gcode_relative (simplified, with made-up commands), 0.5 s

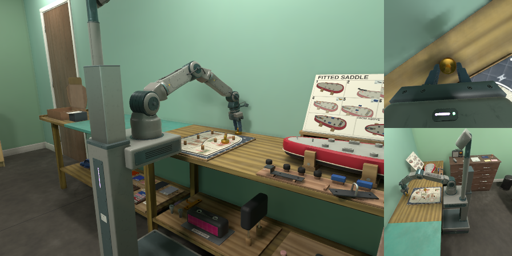R 755 -94 36, 18 -10 -98, -47 -88 0, 42. Base. Camera -701 -966 421, 73 65 -22, 66 -75 -3

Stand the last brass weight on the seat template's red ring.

G91 G1 X0.0 Y0.0 Z-0.4 A0.0 B0.0 C0.0 S0.0
